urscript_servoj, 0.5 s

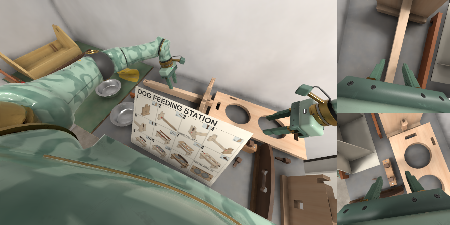R joints 65 59 -59 109 -118 95 -66, 458 -231 192, 5 40 -92, 99 -14 -1, 62. L joints 76 32 -77 58 -115 91 -97, 588 222 97, -3 -32 -95, -100 3 2, 48. Torso joints 352. Base. Camera 124 30 574, 48 23 -84, 43 -90 0
servoj([1.1346, 1.0245, -1.0332, 1.8985, -2.0589, 1.6582, -1.1511]) # right
rq_move(112) # right
servoj([1.3198, 0.5592, -1.3372, 1.0093, -2.0027, 1.5947, -1.7012]) # left
rq_move(144) # left
set_torso([0.352])
set_base([0.000, 0.000, 0.0000])

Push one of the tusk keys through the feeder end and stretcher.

servoj([0.9237, 1.0333, -1.0308, 1.8942, -1.9634, 1.4274, -1.2865]) # right
servoj([1.3493, 0.5834, -1.3421, 1.0335, -1.9975, 1.6289, -1.7073]) # left
set_base([0.000, 0.000, -0.0002])
